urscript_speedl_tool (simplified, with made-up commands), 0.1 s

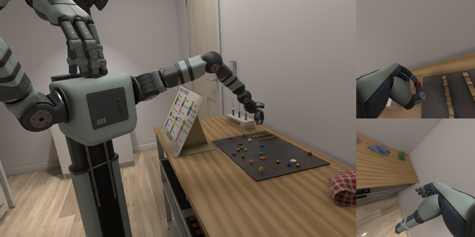R -148 16 372, 0 100 0, 70 0 -71, 81, tips 13 -10 103, 18 89 104, 3 90 105, -11 90 102. L 406 429 1196, 14 98 -12, -65 1 -76, 4, tips 15 -26 90, 15 -50 92, 6 -37 54, -8 -35 48. Base. Camera 482, -3 28 96, 100 9 0

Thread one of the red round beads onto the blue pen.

right: speedl(in_tool([0.000, 0.000, 0.000, 0.00, 0.00, 0.00]), a=5)
right: rq_move(0)
right: set_thumb([0.000, 0.000, 0.000])
right: set_index([0.000, 0.000, 0.000])
right: set_middle([0.000, 0.000, 0.000])
right: set_ring([0.000, 0.000, 0.000])
left: speedl(in_tool([-0.082, -0.060, -0.228, 0.00, 0.00, 0.00]), a=5)
left: rq_move(255)
left: set_thumb([0.000, 0.000, 0.000])
left: set_index([0.000, 0.000, 0.000])
left: set_middle([0.000, 0.000, 0.000])
left: set_ring([0.000, 0.000, 0.000])
set_base([0.000, 0.000, 0.00])
